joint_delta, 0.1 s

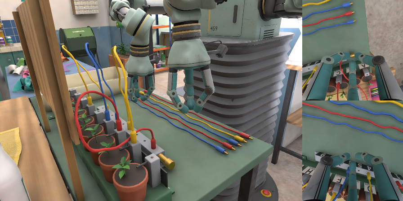R joints 94 12 -104 93 -121 100 155, 491 -35 90, 3 -13 -99, 27 96 -12, 15, tips 0 -16 147, 14 8 147, -13 8 147. L joints 101 40 -104 102 -122 106 133, 508 237 150, 2 13 -99, -28 95 12, 14, tips 0 15 146, 13 -8 146, -13 -8 147. Torso joints 330. Base. Camera 826 552 348, -51 -77 -38, -82 57 -5

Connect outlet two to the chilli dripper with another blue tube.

R539511392558482564438499t500500500i499501500m500500500 L513421406553435573526501t500500500i500500500m500500500 B500500500
